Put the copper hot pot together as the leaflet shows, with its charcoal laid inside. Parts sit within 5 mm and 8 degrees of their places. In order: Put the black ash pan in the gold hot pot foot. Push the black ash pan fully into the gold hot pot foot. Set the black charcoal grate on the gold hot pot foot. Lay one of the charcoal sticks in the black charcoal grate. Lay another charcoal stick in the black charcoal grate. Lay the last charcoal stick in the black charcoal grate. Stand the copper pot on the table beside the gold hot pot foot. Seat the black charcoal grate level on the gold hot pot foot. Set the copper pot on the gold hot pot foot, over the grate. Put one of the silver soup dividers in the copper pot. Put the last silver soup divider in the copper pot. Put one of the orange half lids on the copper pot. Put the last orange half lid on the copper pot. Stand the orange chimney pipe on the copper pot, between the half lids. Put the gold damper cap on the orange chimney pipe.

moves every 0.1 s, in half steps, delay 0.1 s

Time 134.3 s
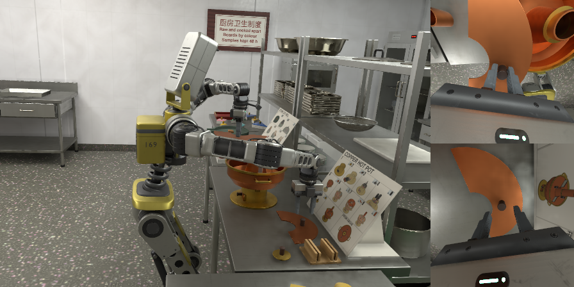C515 R594657581500600500600500510048e545584532 L531602668500600501469501405021e494556729

L502466447498562499500e532480464
L501466449500562500500e532478462
L501466449500564500500e533482460
L502464447500564500500e533484460
L502466447500562500500e532486459
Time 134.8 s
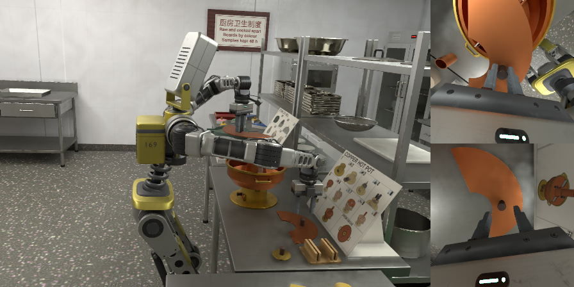C515 R594657581500600500600500510048e545584532 L531594655500600500424501435021e501552721

L501470449500560500500
L501476452500558500500
L502494460498548499500
L500514469498538499500
L500540479500526500500
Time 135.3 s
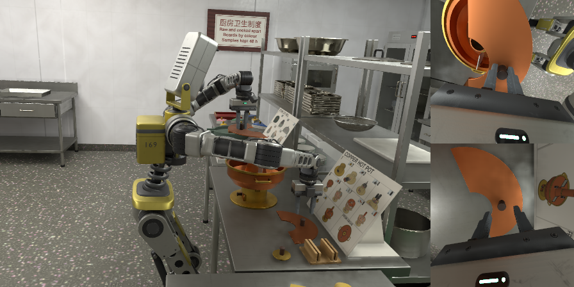C515 R594657581500600500600500510048e545584532 L532589643501600500402501481021e509550710

L500560487500514500500
L501576496
L500582500e509534511
L500578500500500500500e509530508
L500566500e508528506
